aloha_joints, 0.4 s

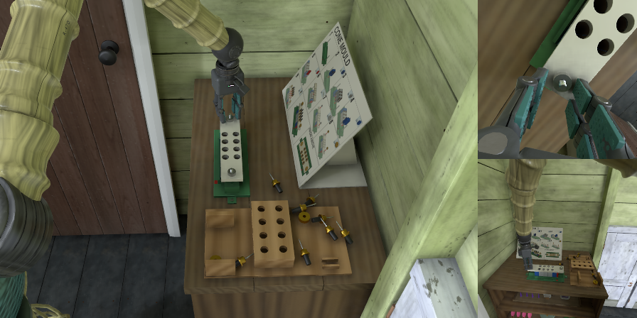R joints 115 -15 -25 89 -132 41 101, 811 -286 910, -2 -1 -100, -65 76 1, 36. Torso joints 765. Base. Camera -162 -662 1852, 63 22 -74, 33 -94 0
[1.999, -0.268, -0.444, 1.547, -2.305, 0.708, 1.769, 0.32, 0.765, 0.000, 0.000, 0.000]

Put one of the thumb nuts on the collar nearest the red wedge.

[2.063, -0.278, -0.449, 1.603, -2.309, 0.728, 1.750, 0.32, 0.764, 0.000, 0.000, 0.000]
